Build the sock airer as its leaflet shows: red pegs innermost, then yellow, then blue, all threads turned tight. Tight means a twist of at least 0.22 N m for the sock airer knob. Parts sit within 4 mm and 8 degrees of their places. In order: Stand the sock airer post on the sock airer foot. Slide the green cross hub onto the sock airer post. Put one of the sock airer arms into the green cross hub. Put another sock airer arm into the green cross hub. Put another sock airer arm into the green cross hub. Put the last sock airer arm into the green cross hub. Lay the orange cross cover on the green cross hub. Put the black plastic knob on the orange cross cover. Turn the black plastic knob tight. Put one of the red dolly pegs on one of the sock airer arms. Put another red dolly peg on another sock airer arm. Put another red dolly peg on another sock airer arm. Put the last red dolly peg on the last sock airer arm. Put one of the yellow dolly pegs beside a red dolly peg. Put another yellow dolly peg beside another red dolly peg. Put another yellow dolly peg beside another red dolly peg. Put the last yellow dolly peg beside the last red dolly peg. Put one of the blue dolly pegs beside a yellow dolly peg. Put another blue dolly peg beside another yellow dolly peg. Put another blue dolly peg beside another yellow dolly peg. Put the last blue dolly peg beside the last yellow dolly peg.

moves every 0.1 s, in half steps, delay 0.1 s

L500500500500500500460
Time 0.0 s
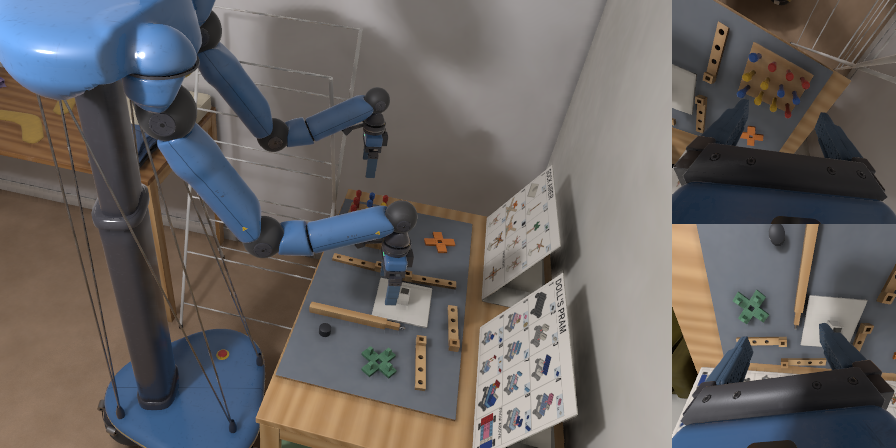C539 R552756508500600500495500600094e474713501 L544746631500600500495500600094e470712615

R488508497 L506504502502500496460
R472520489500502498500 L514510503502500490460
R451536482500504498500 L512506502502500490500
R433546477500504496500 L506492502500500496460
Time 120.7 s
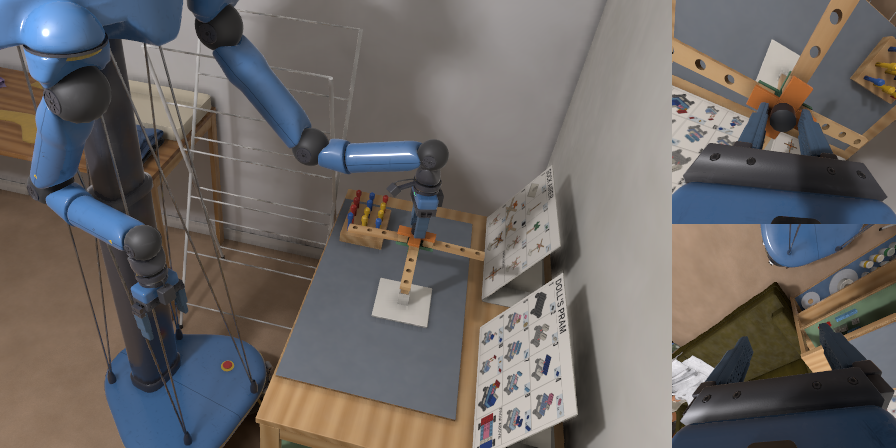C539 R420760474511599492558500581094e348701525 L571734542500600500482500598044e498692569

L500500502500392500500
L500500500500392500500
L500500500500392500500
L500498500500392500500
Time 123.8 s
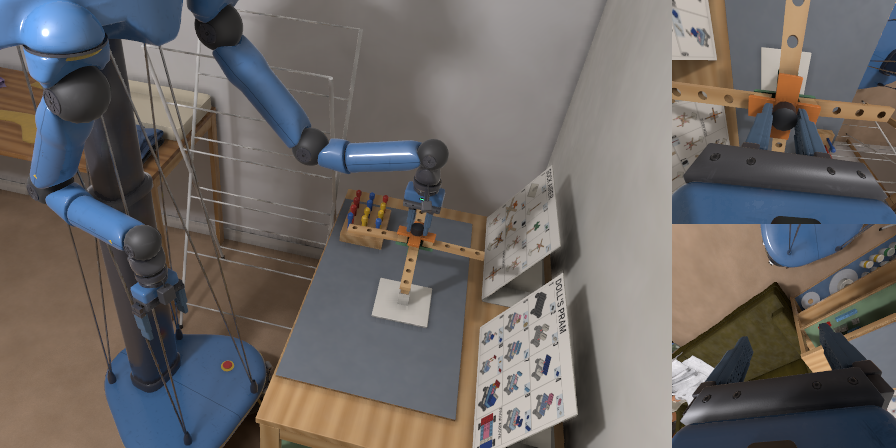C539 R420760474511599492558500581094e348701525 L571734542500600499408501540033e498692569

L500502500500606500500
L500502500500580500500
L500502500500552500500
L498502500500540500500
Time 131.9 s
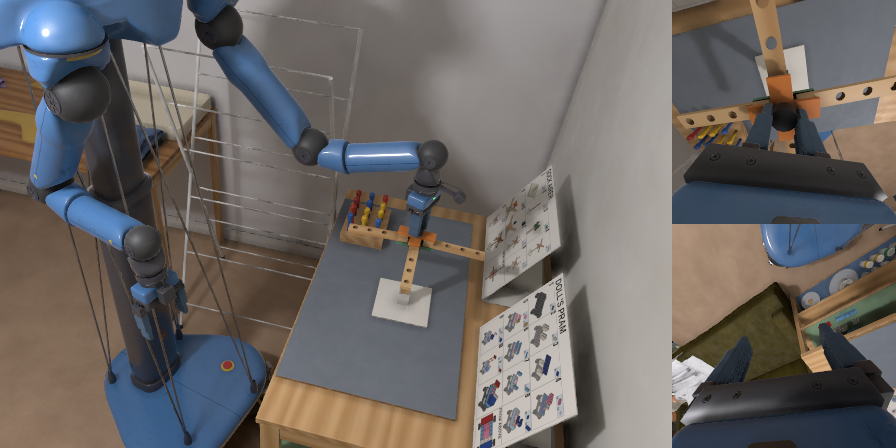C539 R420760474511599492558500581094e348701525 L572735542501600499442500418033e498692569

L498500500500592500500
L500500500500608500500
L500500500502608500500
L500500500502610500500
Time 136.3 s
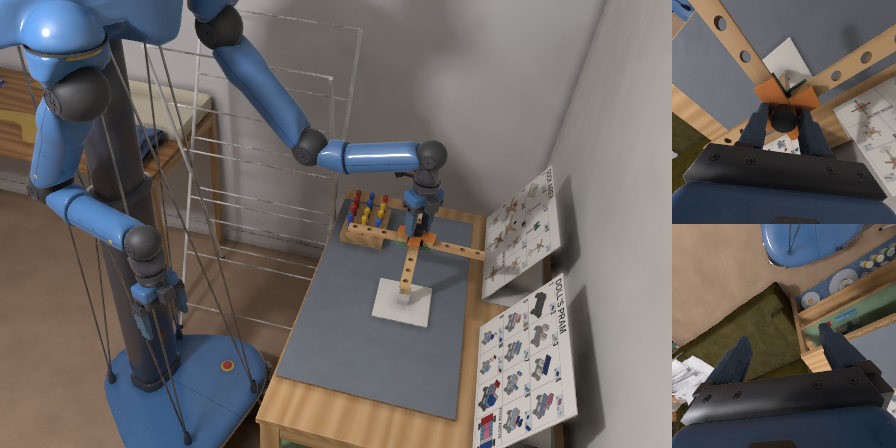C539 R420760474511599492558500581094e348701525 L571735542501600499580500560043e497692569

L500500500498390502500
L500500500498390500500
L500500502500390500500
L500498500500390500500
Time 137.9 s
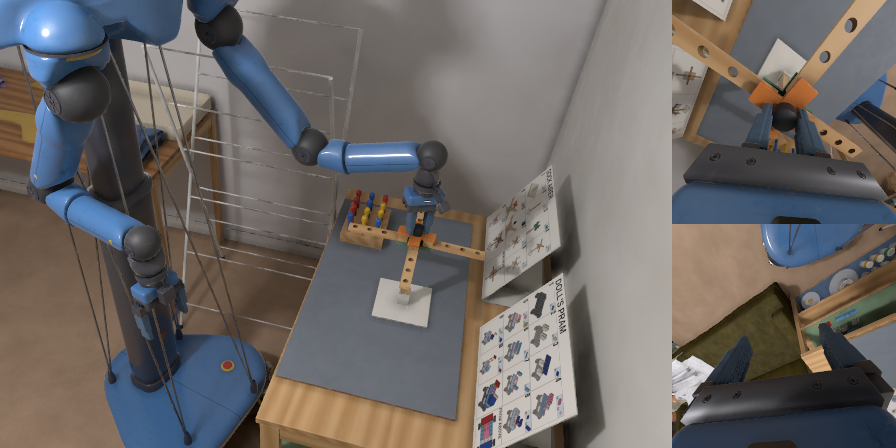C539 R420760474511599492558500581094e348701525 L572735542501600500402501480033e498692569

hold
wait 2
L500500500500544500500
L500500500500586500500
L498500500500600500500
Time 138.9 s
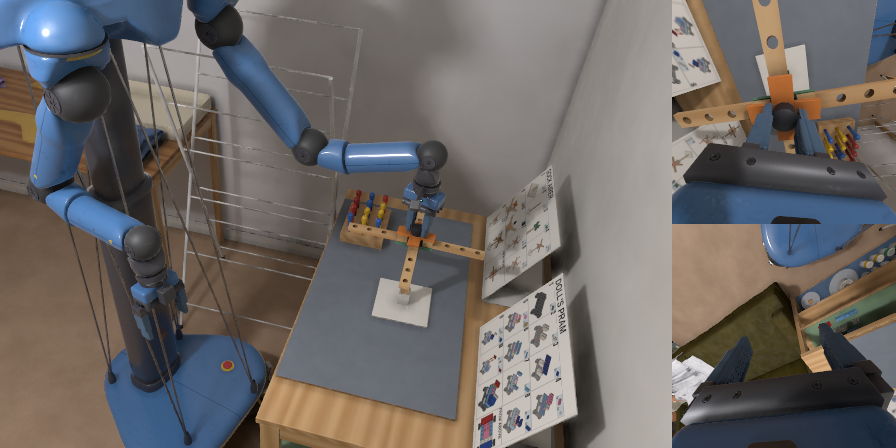C539 R420760474511599492558500581094e348701525 L572735542501600499420501560033e498692570

L500500500502534500500
L500500500500494500500
hold
hold
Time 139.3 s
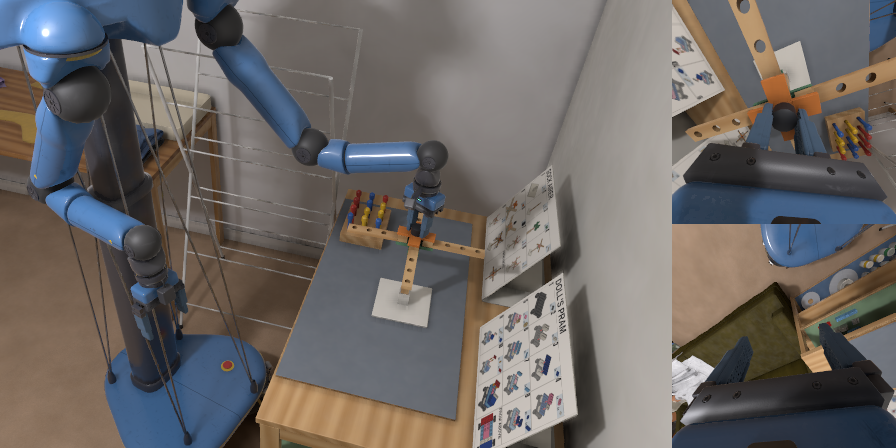C539 R420760474511599492558500581094e348701525 L572735542500600499425501566033e498692569

hold
hold
L500500500500512500500
L500500500500522500500
L500500500500526500500
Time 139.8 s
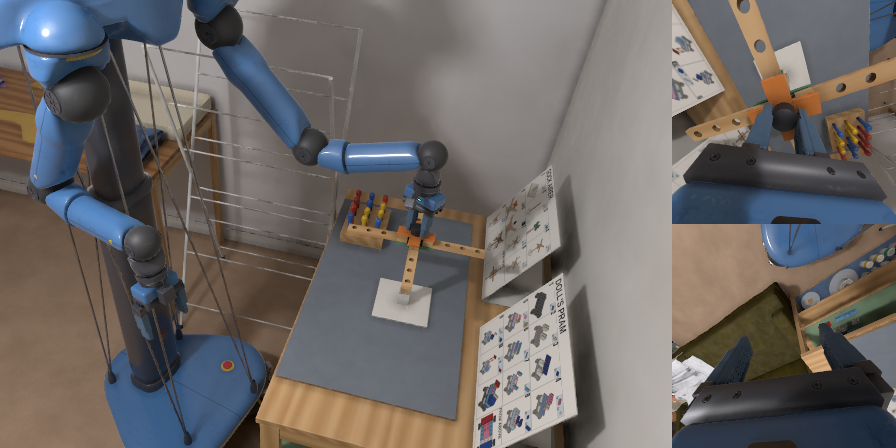C539 R420760474511599492558500581094e348701525 L572735542500600499429501570033e498692569

L500500500500528500500
L500500500500528500500
L500500500500526500500
L500500500500516500500
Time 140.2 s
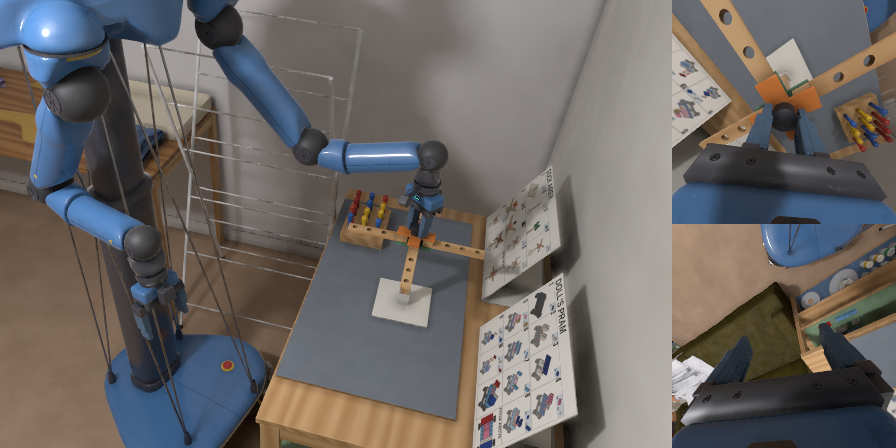C539 R420760474511599492558500581094e348701525 L572735542500600499445501583033e498692569

hold
hold
L498500500500542500500
L498500500500584500500
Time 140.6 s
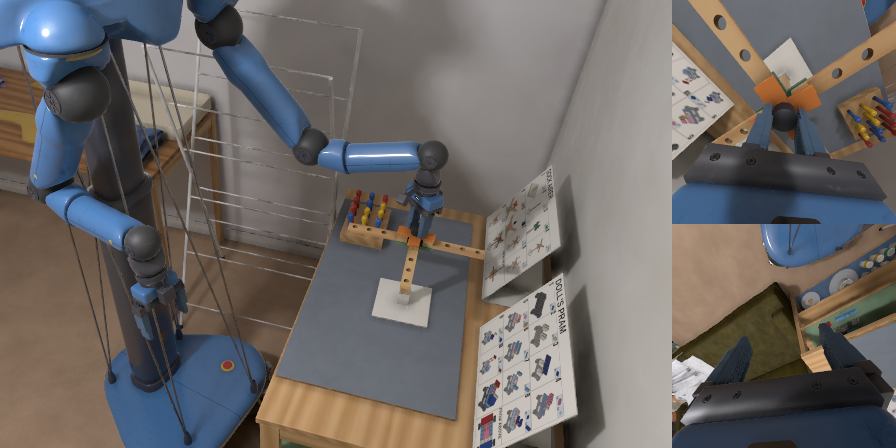C539 R420760474511599492558500581094e348701525 L572735542500600499452501588033e498692569

L500500500500598498500
L500500500500600500500
L500500500500600500500
L500500500500600498500
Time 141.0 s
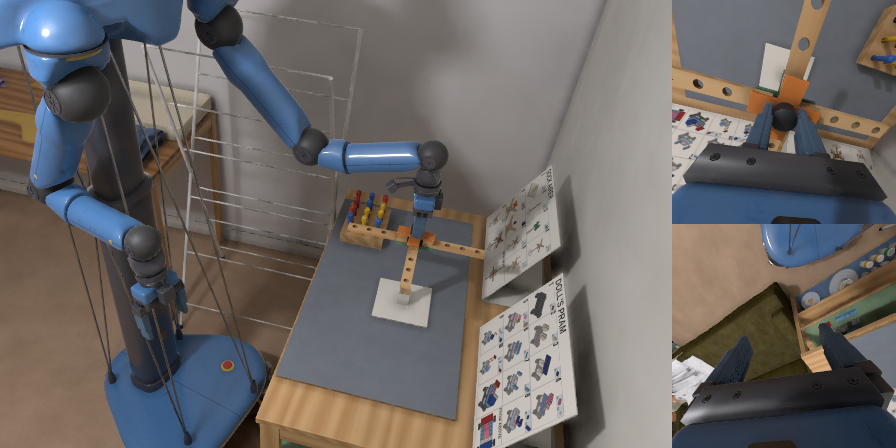C539 R420760474511599492558500581094e348701525 L572735542500600499524501597033e498692569

L500500500500600498500
L500500500500596500500
L500500502500572500500
L500500502500546500500
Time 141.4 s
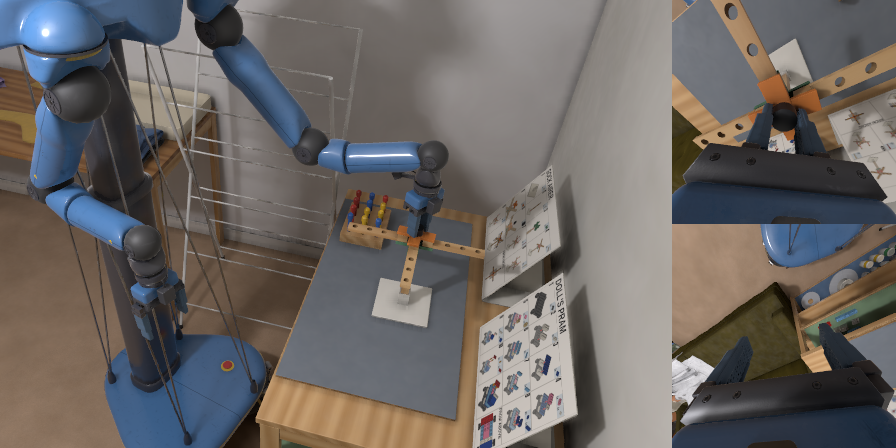C539 R420760474511599492558500581094e348701525 L572735542500600499582501557033e498692569

L500500500500534498500
L500500500500534498500
L500500500500534500500
L500500500500538500500
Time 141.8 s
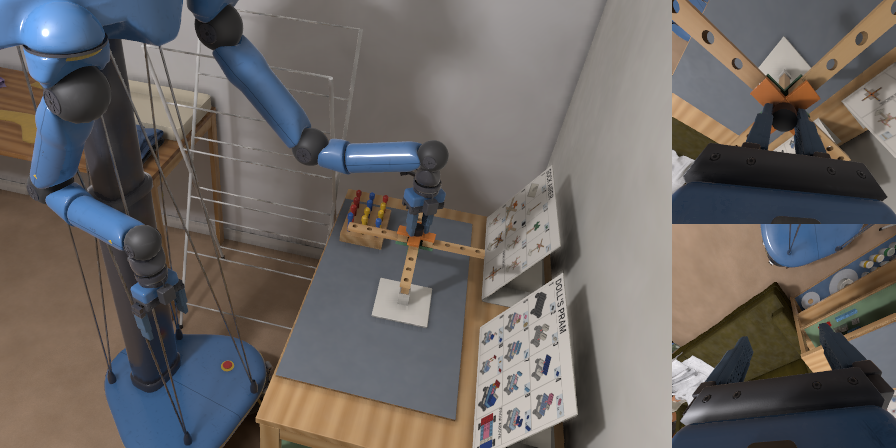C539 R420760474511599492558500581094e348701525 L571735542500600499594501533033e498692570

L500500500500560498500
L500500500500586498500
L500500502500598498500
L500500502500596498500
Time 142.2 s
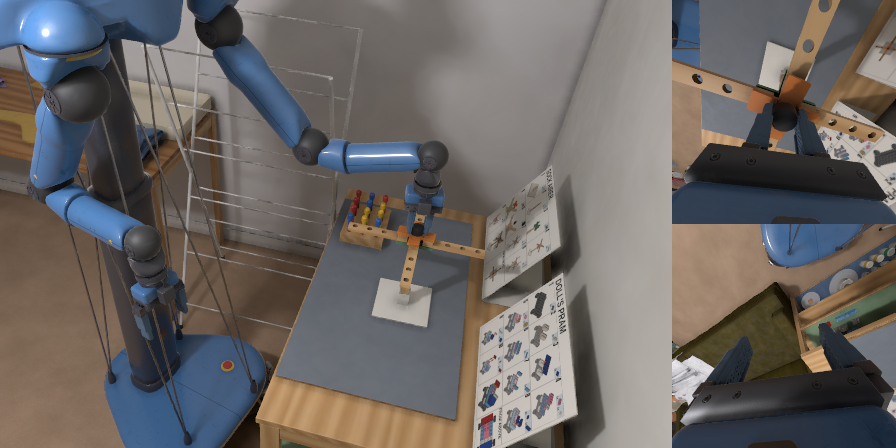C539 R420760474511599492558500581094e348701525 L571735542500600499598500482033e498692569

L500500500500484500500
hold
hold
hold
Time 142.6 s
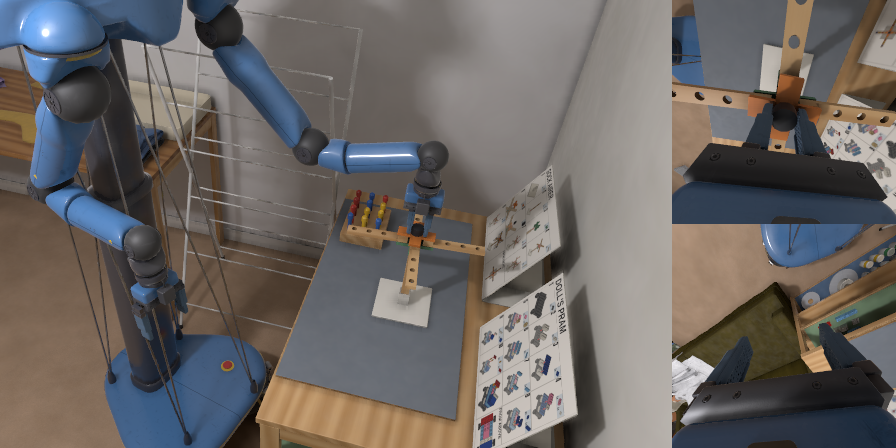C539 R420760474511599492558500581094e348701525 L571735541500600499598500479033e498692569

hold
L500500502500506500500
L500500502500516500500
L500500500500522500500
L500500500500524500500
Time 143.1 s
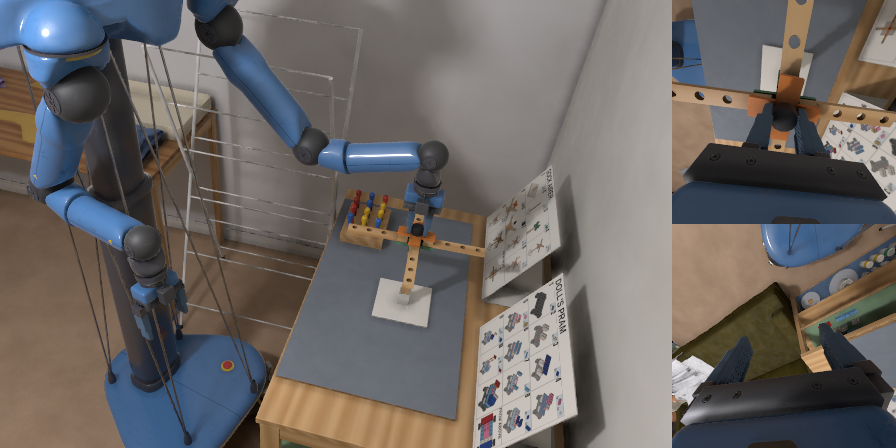C539 R420760474511599492558500581094e348701525 L571735542499600499596500473033e498692570

L500500500500526500500
L500500500500524500500
L500500500500516500500
hold
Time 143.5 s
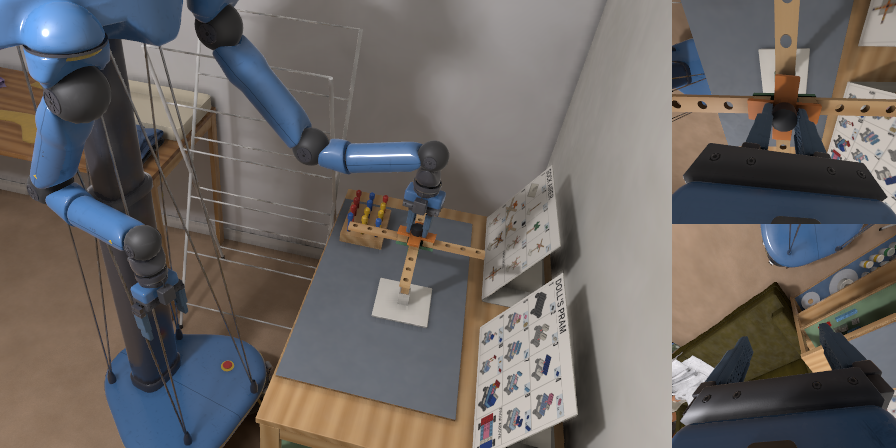C539 R420760474511599492558500581094e348701525 L571735542499600499591500458033e498692569

hold
L500500502500496500500
L500500502500488500513
hold
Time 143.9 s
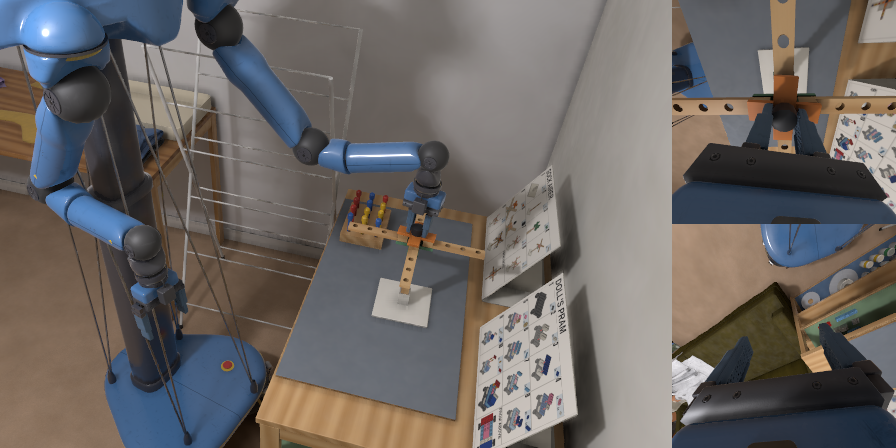C539 R420760474511599492558500581094e348701525 L571735542499600499591500457033e498692569

L498500500
hold
hold
hold
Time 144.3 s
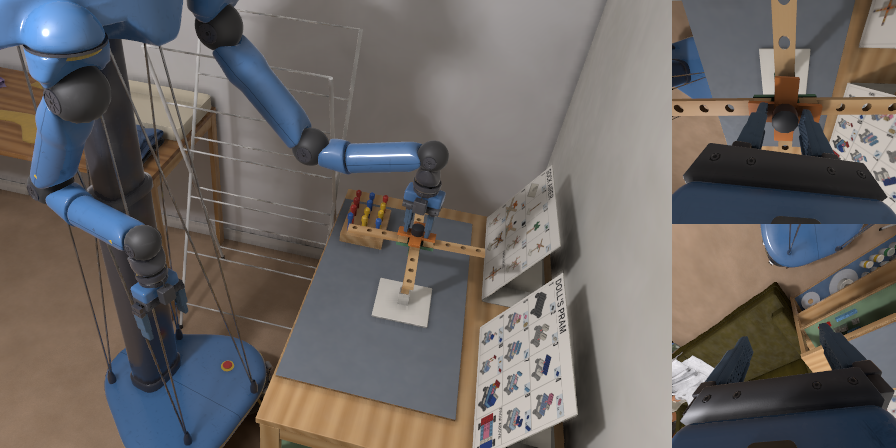C539 R420760474511599492558500581094e348701525 L571735542499600499592500461046e498692569

L500494500
L500476500
L500458506498498498500
L497464532494494490500
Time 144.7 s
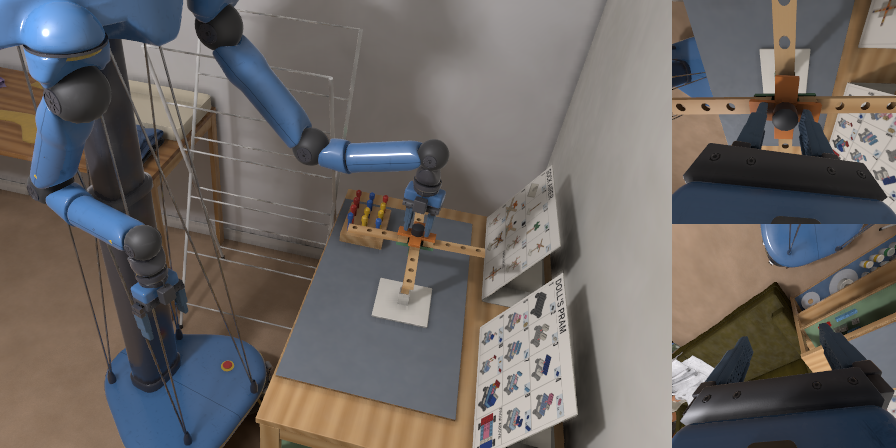C539 R420760474511599492558500581094e348701525 L571733542499600499592500461046e498692569

L493482562489490484500
L481508583489488486500
L470528589490486492487
L464538590492486498500
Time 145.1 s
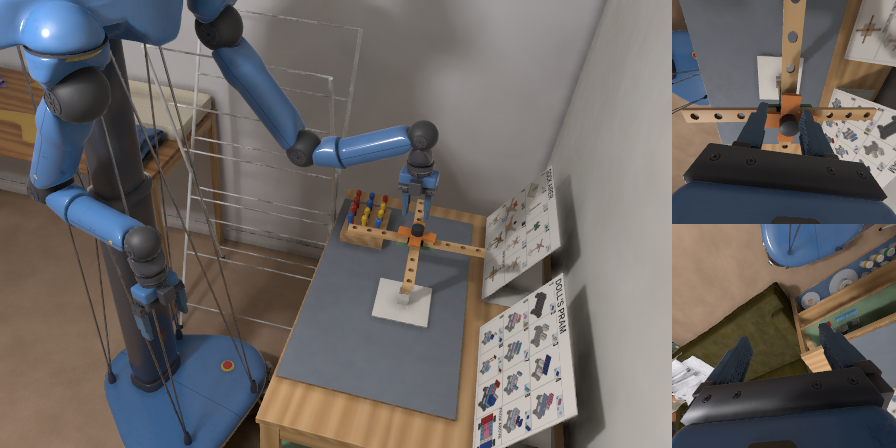C539 R420760474511599492558500581094e348701525 L570728551508600494594491466046e492699577

L460538588494488502500
L458536586494488504500
L456536586494488504500
L456538588496490504500
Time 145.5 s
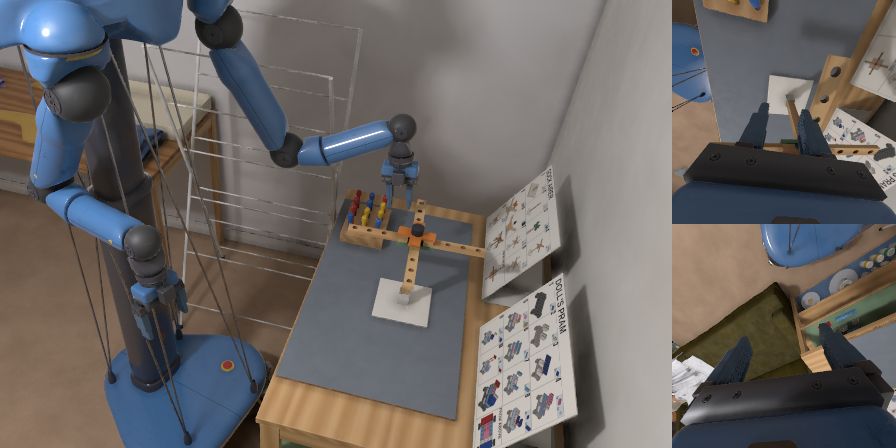C539 R420760474511599492558500581094e348701525 L561737573509599488597488478035e481707587

L454538588496490506500
L454538586494488506500
L453540584494488508500
L455542584496488508500
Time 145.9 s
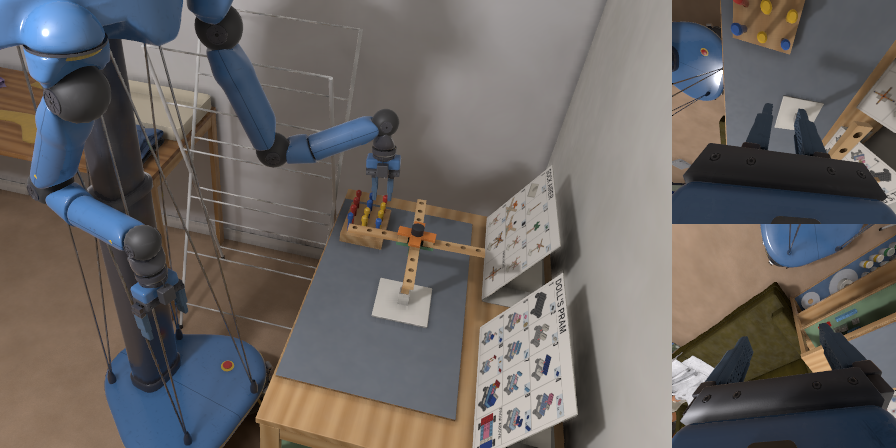C539 R420760474511599492558500581094e348701525 L551746592507599484599491487033e471711594

L457544584496488506500
L457550580496490506500
L459554576496490506500
L465560564498490506500
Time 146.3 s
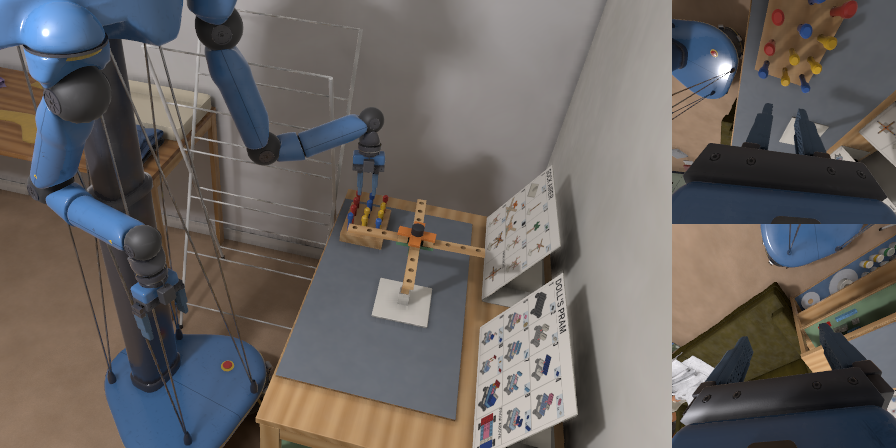C539 R420760474511599492558500581094e348701525 L541756610503598481600496495033e464713599

L474562549498494504500
L483554531500496502500
L491542516
L496532506
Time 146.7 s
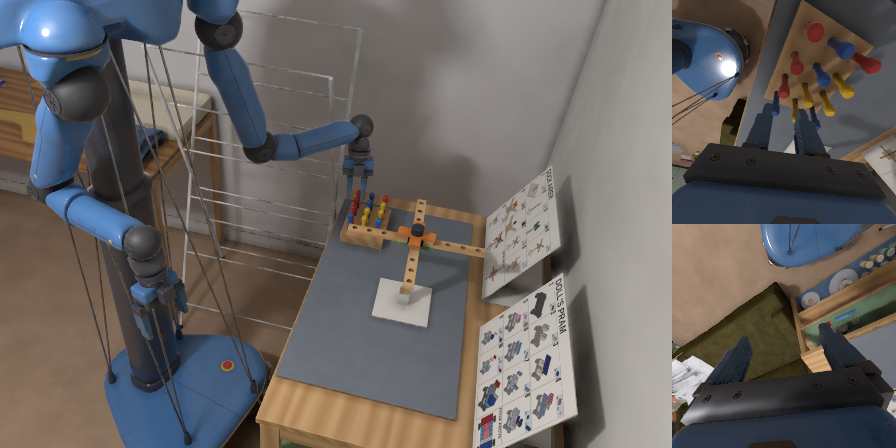C539 R420760474511599492558500581094e348701525 L535769621501598479600499501033e462714601

L500520500500500502500
L500508500
L500502500
hold
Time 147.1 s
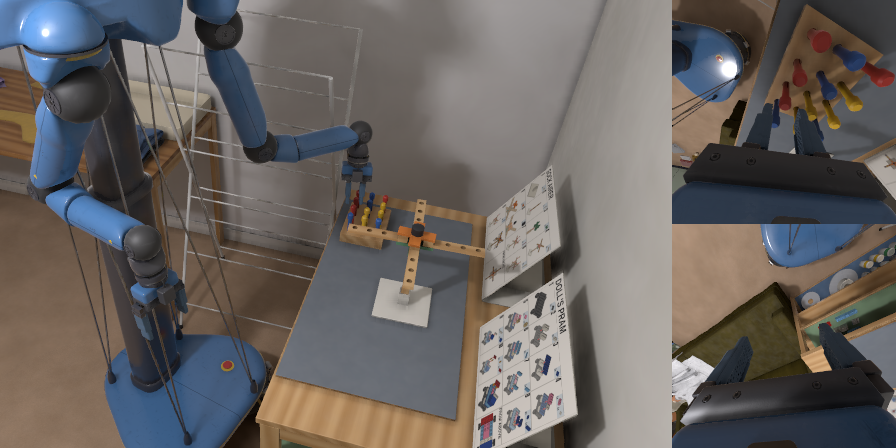C539 R420760474511599492558500581094e348701525 L535774622500598479600500501033e462713601

hold
L500512500500498498500
L500524500
L500526500500498500500
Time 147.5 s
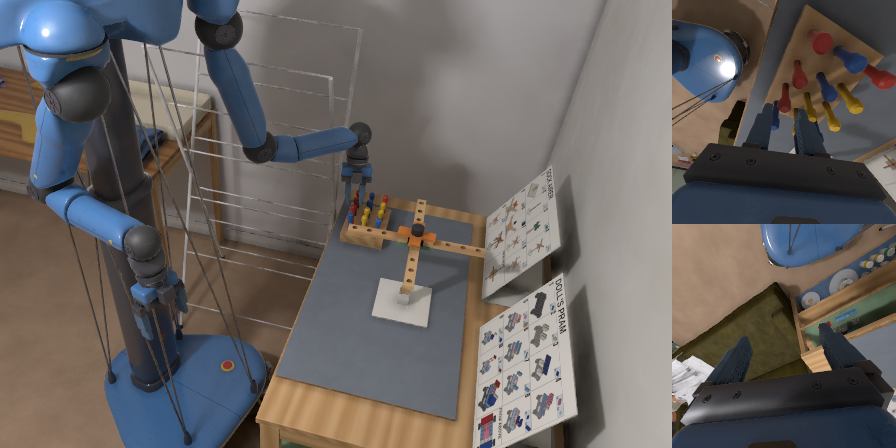C539 R420760474511599492558500581094e348701525 L535776622501598479600499502033e461713601

L502518500
L500512500
L500508500
L500504500
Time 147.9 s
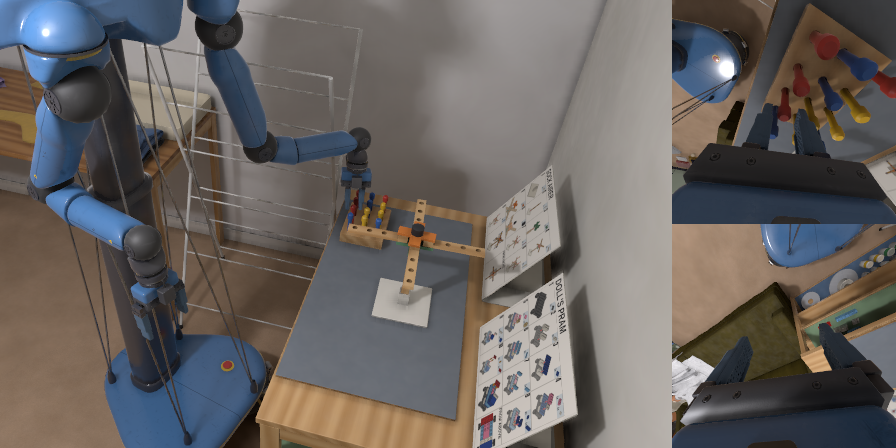C539 R420760474511599492558500581094e348701525 L535780622501598479600499503033e462713601

hold
L500500500
L500500500500500500468
hold
L500500500
hold
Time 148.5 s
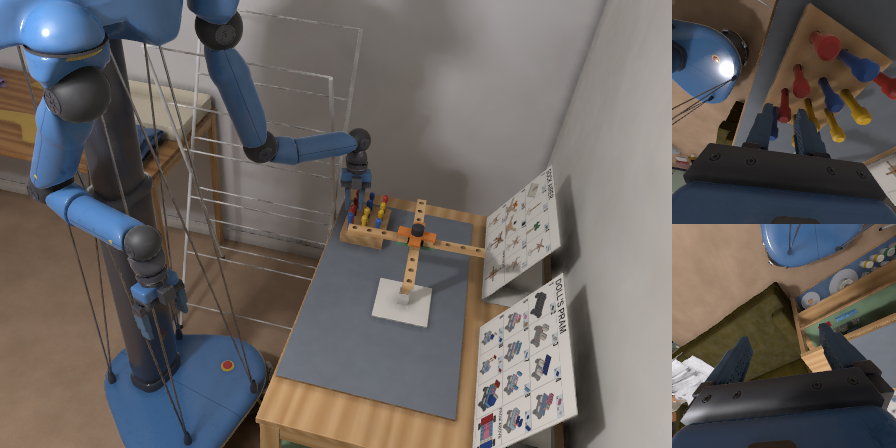C539 R420760474511599492558500581094e348701525 L535780622501598479600499503033e462713601

hold
hold
hold
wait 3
L500476500
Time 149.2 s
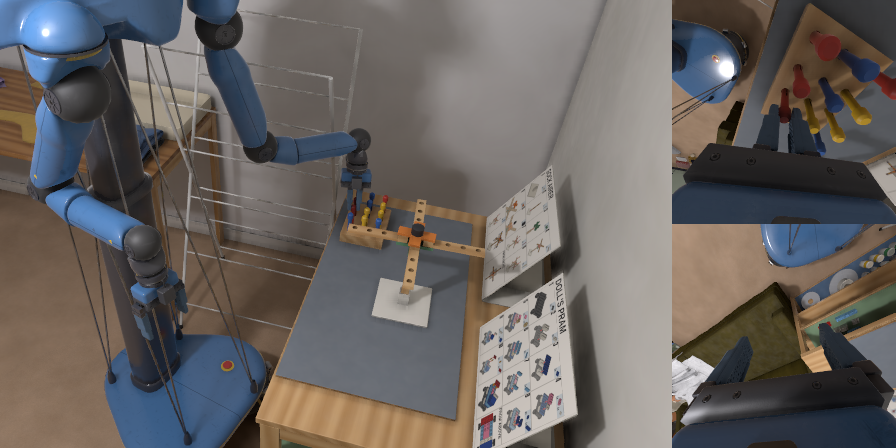C539 R420760474511599492558500581094e348701525 L535780622501598479600499503018e462713601

L500450498500498500500
L502428494
L507412488500496500500
L517408471498488498500
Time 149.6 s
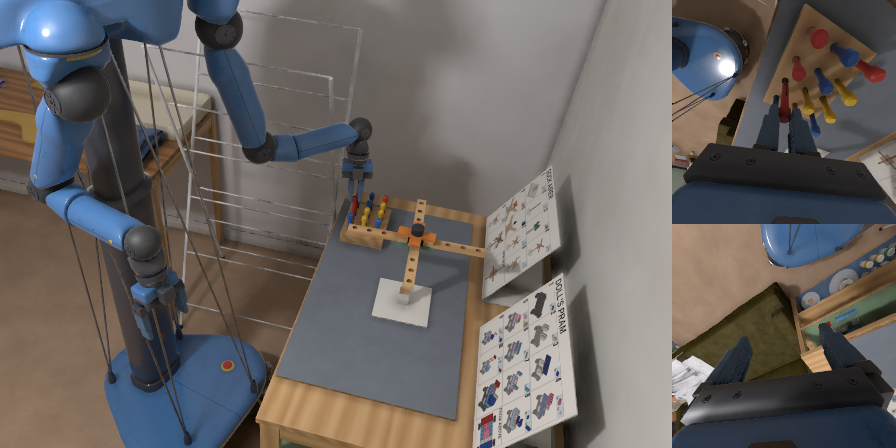C539 R420760474511599492558500581094e348701525 L535768621502598479600499504018e461714601

L524412453498480494500
L531422439496476492500
L535430430496472492500
L539436426496470494500
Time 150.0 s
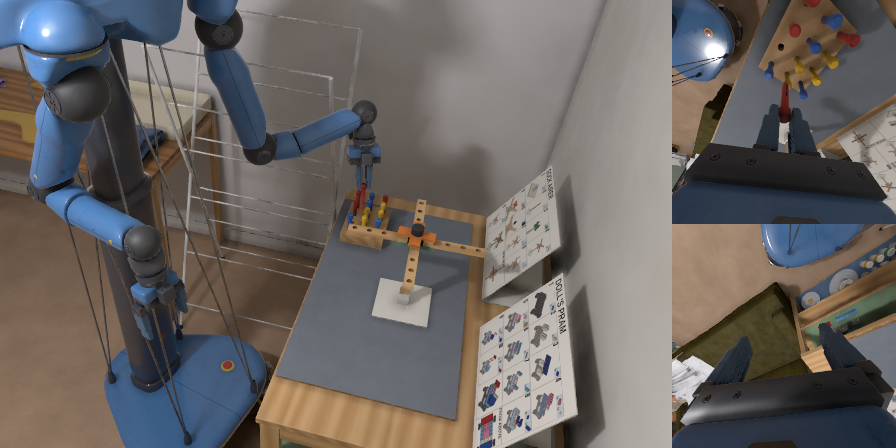C539 R420760474511599492558500581094e348701525 L541749610510597479598495519018e462714599

L539438422494470492500
L539440422494470492500
L539440422496470492500
L539440422496470494500
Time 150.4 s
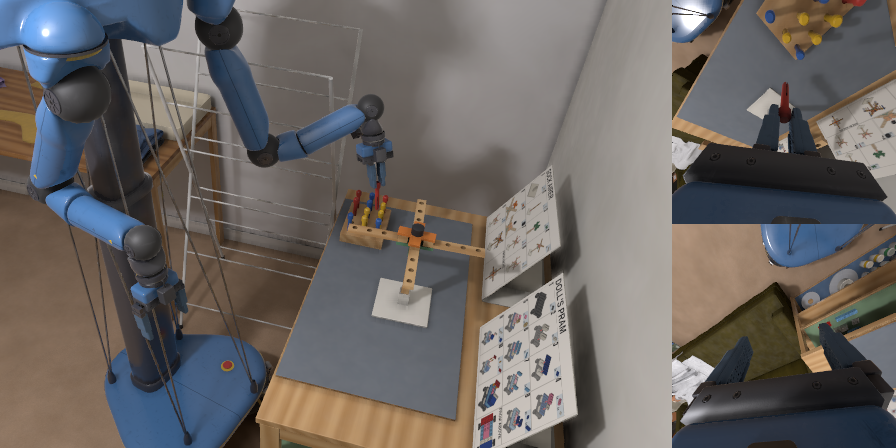C539 R420760474511599492558500581094e348701525 L550736594520596479590490542018e465713596

L537442422494468494500
L537442420494468492500
L537442420494468492500
L535444420494468494500
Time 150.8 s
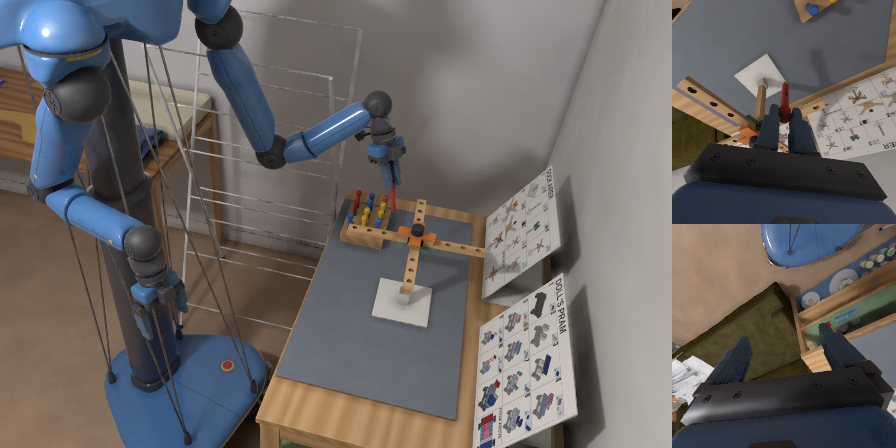C539 R420760474511599492558500581094e348701525 L558723576529594482577488562018e472711591

L535444420494468494500
L535446418494468494500
L533450417494468496500
L528456413494470498500
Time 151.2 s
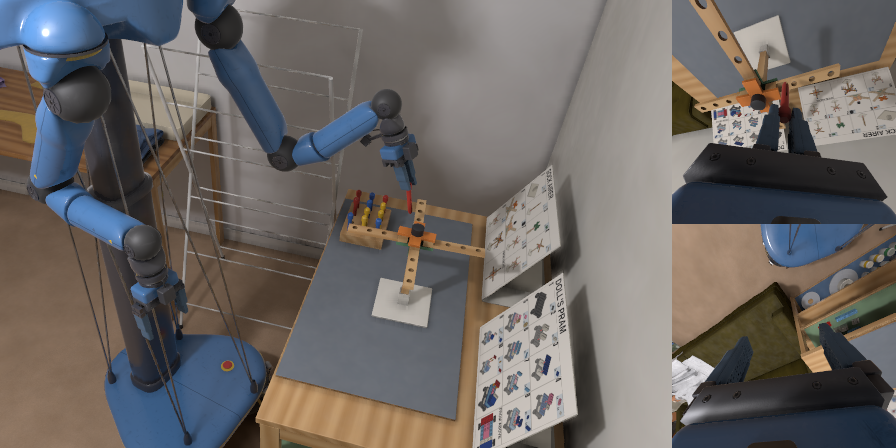C539 R420760474511599492558500581094e348701525 L565711558537592486559488580018e481706582

L524466409494470502500
L518482403492470508500
L510494402493470512500
L500508410497472516500
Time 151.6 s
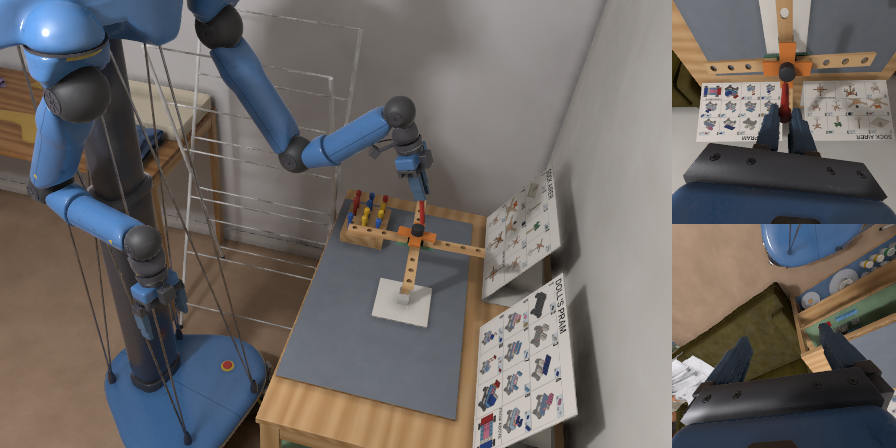C539 R420760474511599492558500581094e348701525 L570705538536593490539494592018e489699571

L493518422499476520500
L490528440499482520500
L488534460499488516500
L491534480500492510500
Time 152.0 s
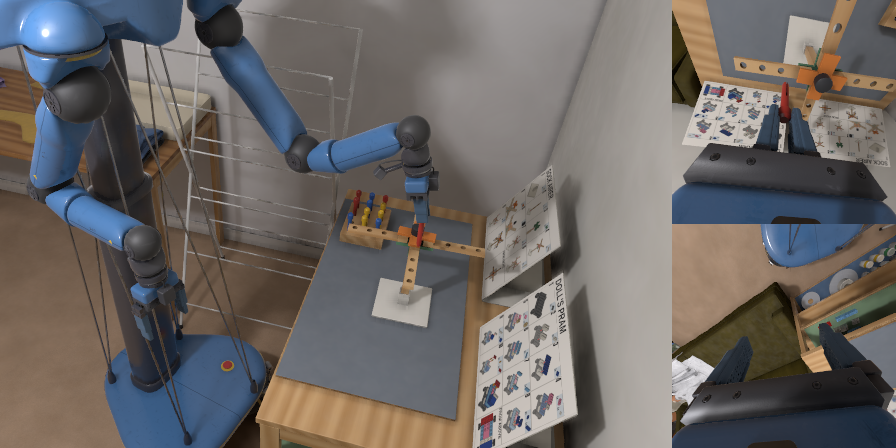C539 R420760474511599492558500581094e348701525 L569710522524597495524499597018e494692560

L494530494500496506500
L496524500
L498516500
L500510500
